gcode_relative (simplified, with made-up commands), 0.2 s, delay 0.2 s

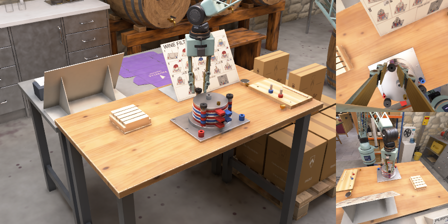R 828 319 127, 0 0 -100, -53 -85 0, 40. Camera -432 1355 899, 72 -49 -48, -57 -82 -2

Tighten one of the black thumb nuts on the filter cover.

G91 G1 X0.0 Y0.0 Z0.0 A0.0 B0.0 C0.0 S20.4
